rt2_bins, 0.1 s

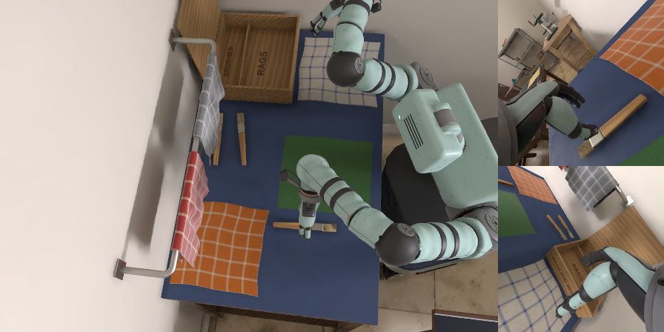R 339 -446 234, 0 0 -100, 100 0 0, 81, tips 13 -10 103, 18 89 104, 3 90 105. L 564 69 84, 0 0 -100, -32 -95 0, 46, tips 12 -10 104, 18 -69 105, 4 -68 106. Base. Camera 686 396 1364, -1 -39 -92, -97 23 -9

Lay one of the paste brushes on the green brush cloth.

0 128 128 128 128 128 128 0 128 128 128 128 128 128 128 128 128 128 128 126 128 128 128 111 128 128 128 128 128 128 128 128 128 128 128 128
